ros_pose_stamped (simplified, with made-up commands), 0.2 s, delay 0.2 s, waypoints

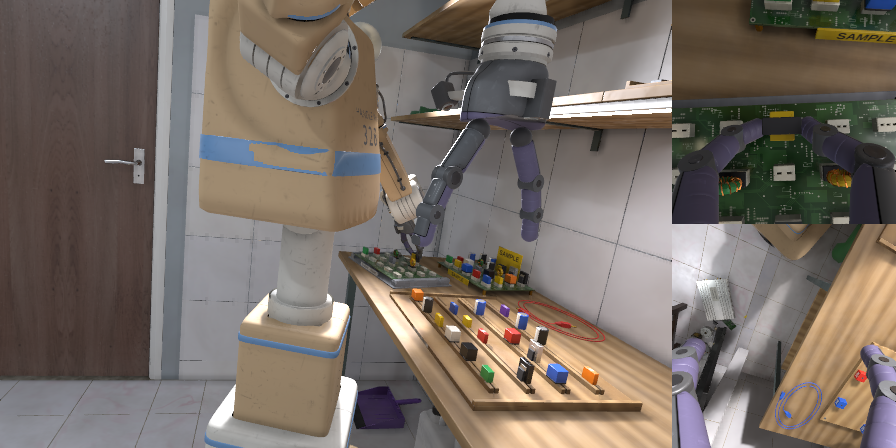R 240 -342 1139, 0 0 -100, 76 64 0, 126, tips 0 -74 146, 0 74 147. L 243 663 861, 44 28 -86, 53 -85 0, 25, tips 0 20 145, 0 -22 146. Base. Camera 158 -745 1204, -14 97 -19, 98 16 11
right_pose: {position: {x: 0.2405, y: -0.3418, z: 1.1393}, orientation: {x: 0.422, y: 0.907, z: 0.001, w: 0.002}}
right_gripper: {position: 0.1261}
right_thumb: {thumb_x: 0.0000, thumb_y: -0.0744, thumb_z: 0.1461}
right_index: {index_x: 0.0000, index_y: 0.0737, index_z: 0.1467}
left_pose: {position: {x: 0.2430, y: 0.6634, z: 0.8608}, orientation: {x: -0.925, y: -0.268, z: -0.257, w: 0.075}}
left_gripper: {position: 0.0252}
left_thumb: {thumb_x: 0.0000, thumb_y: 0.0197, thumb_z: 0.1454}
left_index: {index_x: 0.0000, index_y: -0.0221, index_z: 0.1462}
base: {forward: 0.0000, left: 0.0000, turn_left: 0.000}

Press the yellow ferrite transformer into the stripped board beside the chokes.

right_pose: {position: {x: 0.2405, y: -0.3427, z: 1.1390}, orientation: {x: 0.422, y: 0.907, z: 0.001, w: 0.001}}
right_index: {index_x: 0.0000, index_y: 0.0736, index_z: 0.1468}
left_pose: {position: {x: 0.2441, y: 0.6630, z: 0.8539}, orientation: {x: -0.926, y: -0.268, z: -0.256, w: 0.074}}
left_gripper: {position: 0.0108}
left_thumb: {thumb_x: 0.0000, thumb_y: -0.0049, thumb_z: 0.1336}
left_index: {index_x: 0.0000, index_y: 0.0159, index_z: 0.1262}
base: {forward: 0.0003, left: -0.0003, turn_left: 0.000}
